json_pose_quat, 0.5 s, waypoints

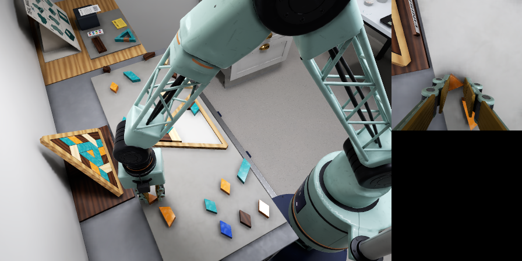R 662 239 48, 0 0 -100, -90 -43 0, 31. Base. Camera 401 526 926, 19 -55 -81, -95 -31 -1
{"arm": {"position": [0.662, 0.239, 0.048], "rotation": [0.000, 0.846, -0.533, 0.000], "gripper": 0.031}, "base": [0.000, 0.000, 0.000]}

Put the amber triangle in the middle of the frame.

{"arm": {"position": [0.661, 0.216, 0.080], "rotation": [0.000, 0.880, -0.474, 0.001], "gripper": 0.021}}
